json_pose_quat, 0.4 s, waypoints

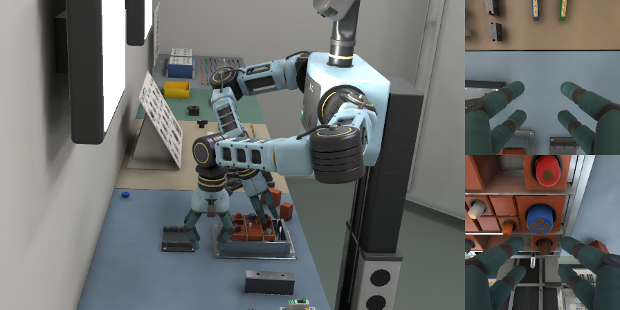R 196 -43 955, -46 -1 -89, 2 -100 0, 38, tips 19 -27 131, 19 27 131, -19 26 131, -19 -28 131. L 380 296 1050, 0 0 -100, 100 -1 0, 38, tips 19 27 131, 19 -27 132, -19 -27 131, -19 26 131. Base. Camera 436 1490 1722, -8 -93 -36, -100 6 6
{"right": {"position": [0.196, -0.043, 0.955], "rotation": [0.003, 0.972, 0.009, -0.236], "gripper": 0.038, "thumb": [0.019, -0.027, 0.131], "index": [0.019, 0.027, 0.131], "middle": [-0.019, 0.026, 0.131], "ring": [-0.019, -0.028, 0.131]}, "left": {"position": [0.380, 0.296, 1.050], "rotation": [0.002, -0.711, -0.703, -0.001], "gripper": 0.038, "thumb": [0.019, 0.027, 0.131], "index": [0.019, -0.027, 0.132], "middle": [-0.019, -0.027, 0.131], "ring": [-0.019, 0.026, 0.131]}, "base": [0.000, 0.000, 0.000]}

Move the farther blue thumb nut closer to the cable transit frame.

{"right": {"position": [0.234, -0.063, 0.995], "rotation": [-0.028, 0.964, -0.122, -0.235], "gripper": 0.026, "thumb": [0.019, -0.024, 0.130], "index": [0.019, 0.022, 0.130], "middle": [-0.019, 0.022, 0.131], "ring": [-0.019, -0.022, 0.130]}, "left": {"rotation": [0.003, -0.711, -0.703, -0.001]}}
